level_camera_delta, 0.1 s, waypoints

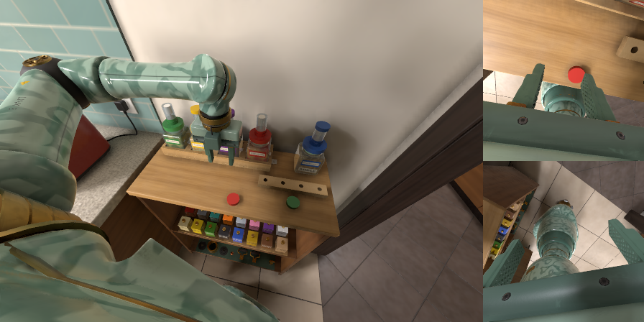R 404 139 -38, 1 100 0, 55 -1 -83, 110. L -57 333 307, -1 100 1, 98 1 -19, 49. Base. Head 27 48. Camera 463, 0 74 67, 100 0 0

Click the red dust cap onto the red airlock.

R500500500500499500500 L530570450499499499500 B500500500 E500500
